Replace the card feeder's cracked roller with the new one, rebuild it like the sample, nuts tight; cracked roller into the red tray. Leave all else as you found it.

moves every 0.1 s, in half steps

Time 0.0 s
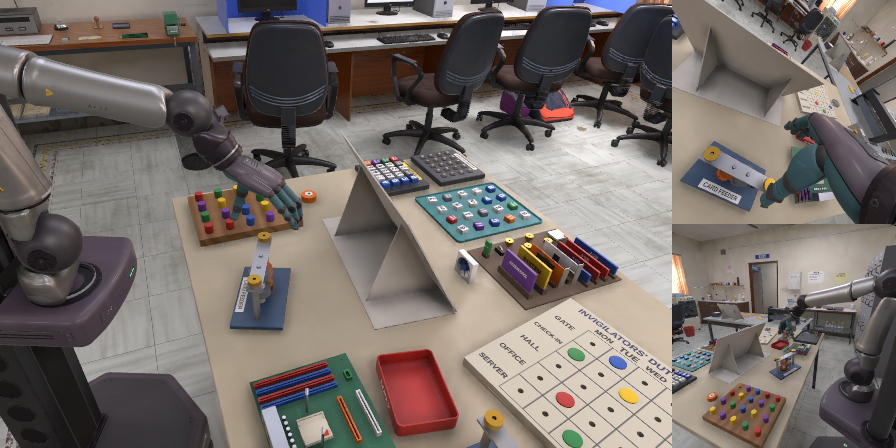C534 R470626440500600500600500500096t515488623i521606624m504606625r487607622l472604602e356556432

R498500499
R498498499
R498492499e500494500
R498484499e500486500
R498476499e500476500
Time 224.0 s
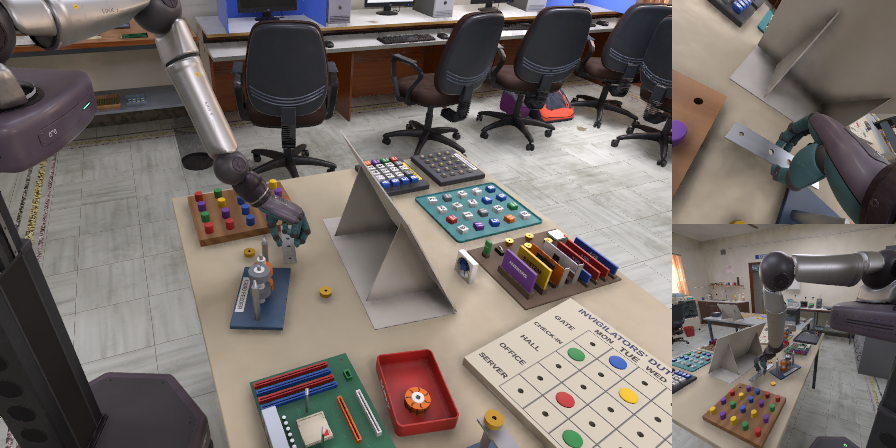C534 R477673484505599490599496513025t515524624i524564626m506565625r490541557l478541552e409549510

R499488497
hold
Rr499501499l500501499
hold
hold
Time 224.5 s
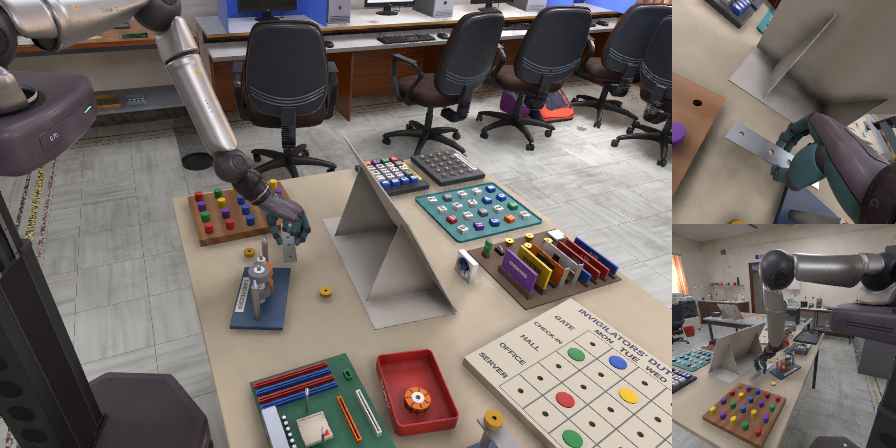C534 R477672484505599490599496513025t515524624i524564626m506565625r490542556l478542551e409548510

R499480497502500501500
R497460497502502501500
R497430490504504501500
R494410483506506500500
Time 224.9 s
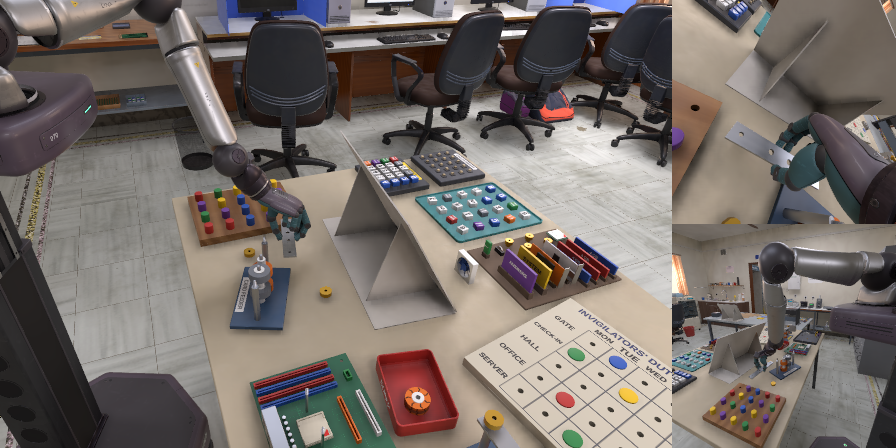C534 R477667484505599491599496512025t515524624i524564626m506565625r489542556l478542551e410542509

R489398466506508500500
R484400447506508500500
R479416426506508500500e522414464
R473436408506508500500
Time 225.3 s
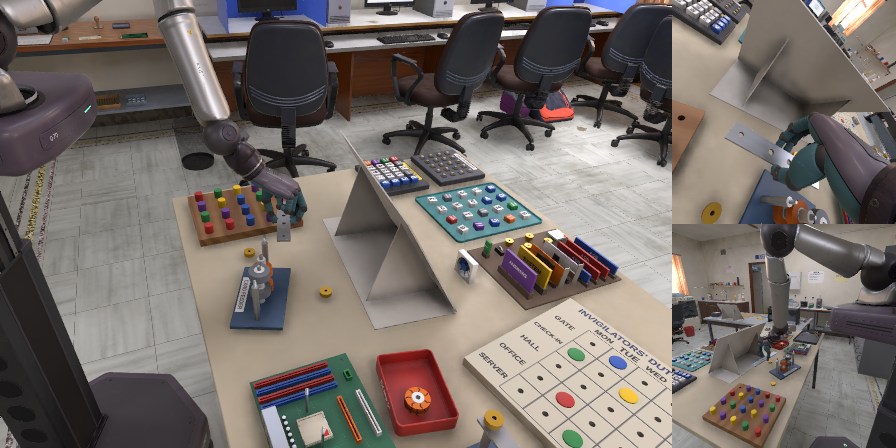C534 R475651476505600494600496507025t515524624i524564626m506565625r489542556l478542551e413524504

R469460396506508500500
R467480389506508500500
R467494385506508500500
R468504387506508500500e561522451
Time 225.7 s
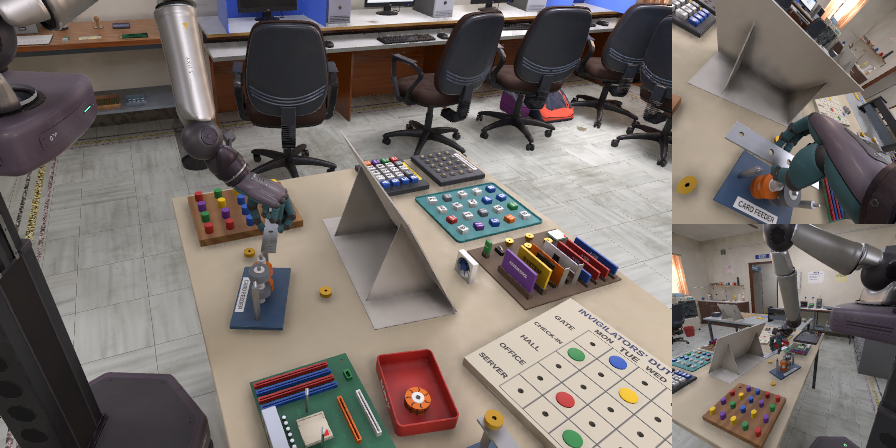C534 R469646458504600498600496502025t515524624i524564626m506565625r489542556l478542551e422520496

R471518408506508500500e553538460
R478532434e543550471
R486534463502504501500
R494524483
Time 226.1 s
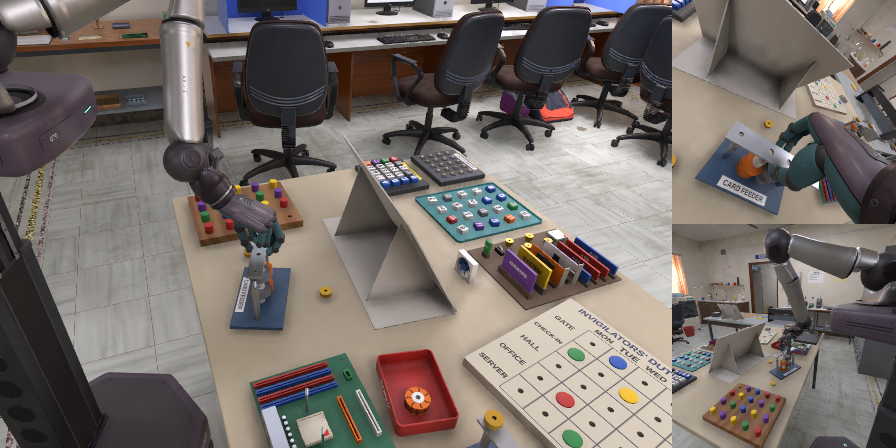C534 R466651446504600500600496499025t515524624i524564626m506565625r489542556l478542551e430527490

R498512493
hold
hold
hold
hold
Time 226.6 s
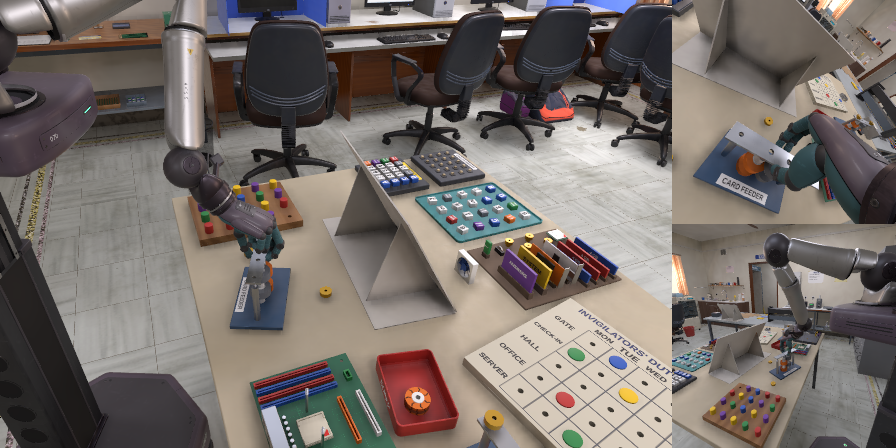C534 R466652445504600500600496498025t515524624i524564626m506565625r489542556l478542551e431529490

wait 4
R498498499
R498502499
R498508499
R499510497
R499510497
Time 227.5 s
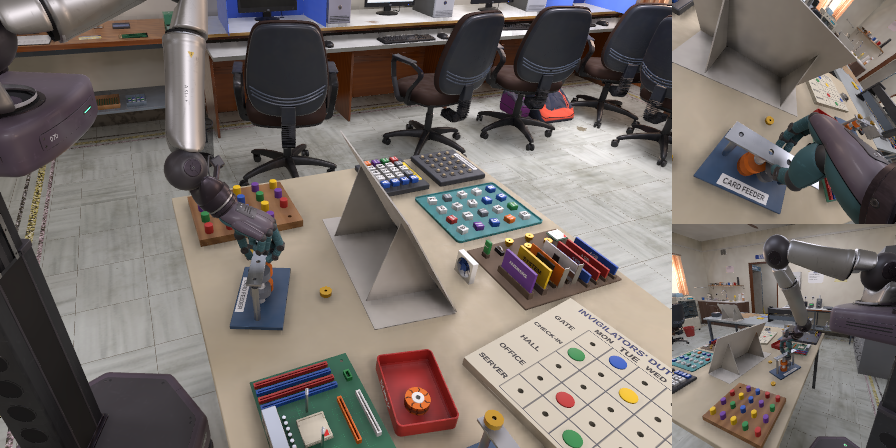C534 R466654445504600500600496498025t515524624i524564626m506565625r489542556l478542551e431530490

R499510497
R496510499
R496510499
R498510499
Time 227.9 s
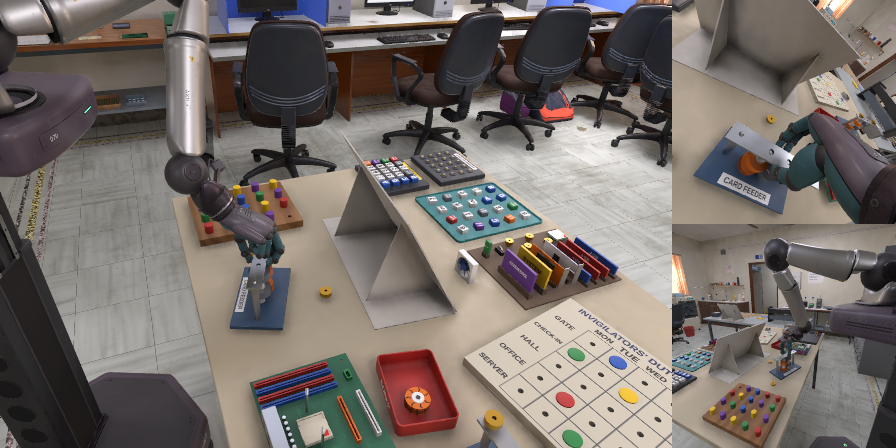C534 R466656445504600500600496498025t515524624i524564626m506565625r489542556l478542551e431532490

R498510499503500499500
R499508497
hold
hold
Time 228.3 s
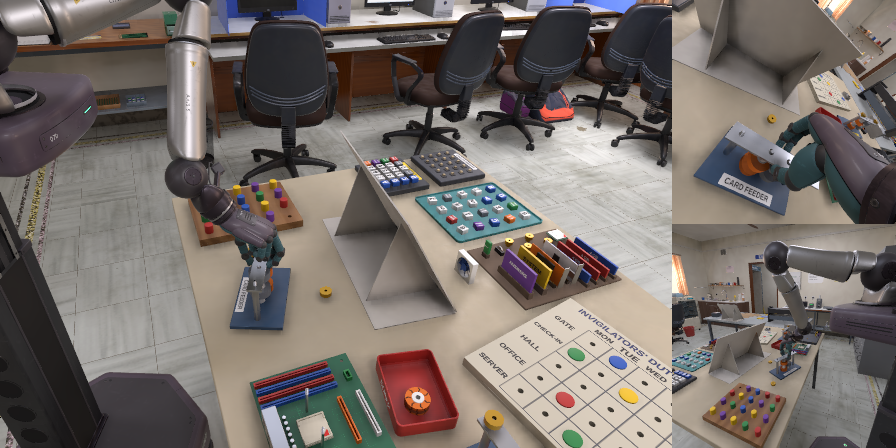C534 R466657445504600501600496498025t515524624i524564626m506565625r489542556l478542551e432534489

hold
Rt502515497i500492498m499494499r500501500
R498498499t500505499i500497499m500498499r500501500
Rt500499500i500501500m500501500r500499500
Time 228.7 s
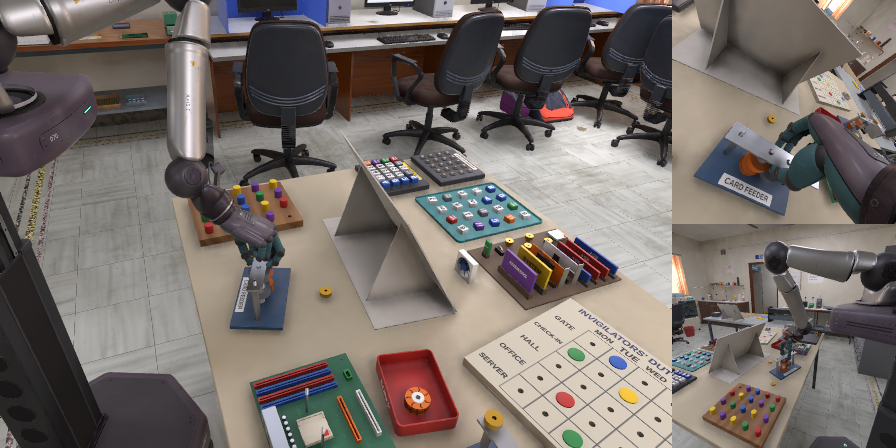C534 R466657445504600501600496498026t515523624i524564626m506565625r490543556l478542551e432534490

R498496499t500497500i499503500m500503500r500499500
R498490499t500496500i499505500m500505500
R496484499t500493500i499512500m500510500r500499504l501498503
R497480497t500496500i500509500m500508500l501497505
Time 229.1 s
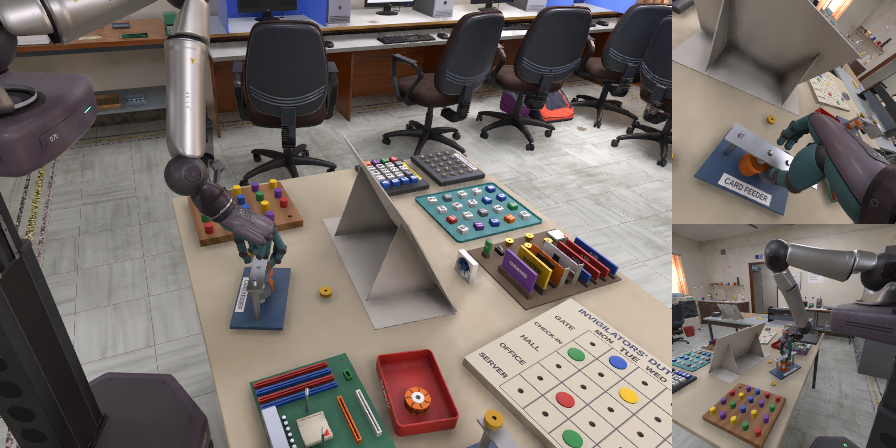C534 R466656445504600501600496498040t515518624i523573626m506573625r490541558l478541552e432533489

R501476498t500499500r500499507l500499503
R519460501499494502500m500501500l500499505
R542448503499486502500i500500499r500500504e501444481
R574456507499476502500t500501500l501499504
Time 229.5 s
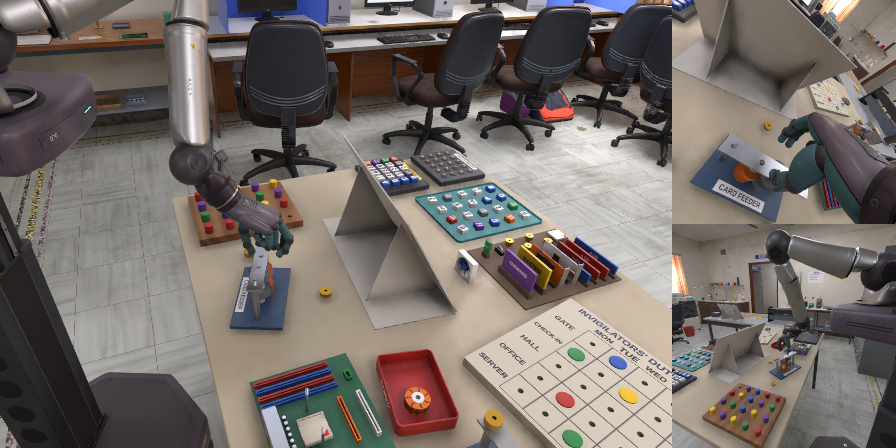C534 R470649446504600501600496503042t515518624i523575625m506575625r490541564l478539558e432526488

R597476509499468502500r500500502
R614498511499462502500
R615516512499460502500e544516440
R603544511499460502500
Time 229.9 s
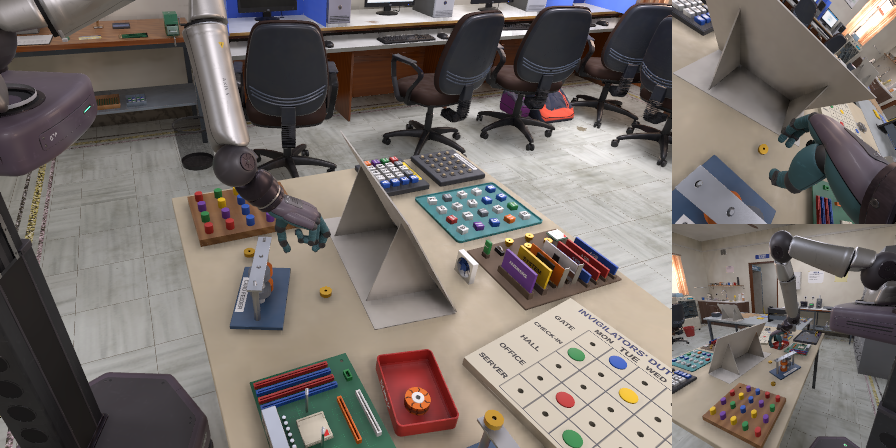C534 R489650448502600501597498525042t515518624i523576625m506575625r490540566l479539559e437523478

R584570508499460502500
R560594506499460502500
R539606504500460500500e532610461
R521602501500464500500
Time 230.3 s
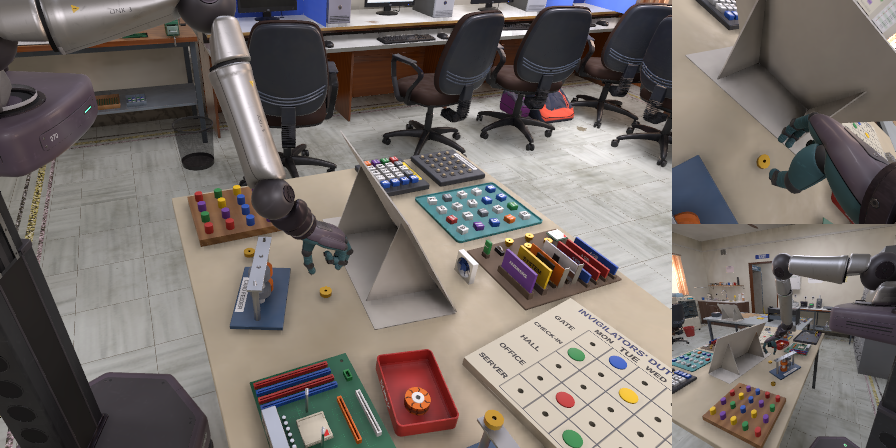C534 R499666449500600500588500547042t515518624i523576625m506575625r490540566l479539559e445538470

R508584501500472500500
R502556501500480500500
R498532499500488500500
R498514499
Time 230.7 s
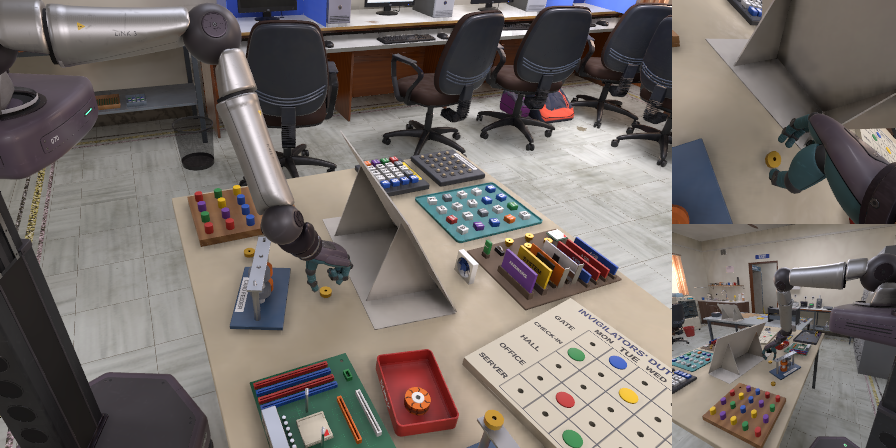C534 R500675450499600500582500557042t515518624i523576625m506575625r490540566l479539559e447550466

hold
hold
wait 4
R499514497t500505500i500496500m500496500
R499526497
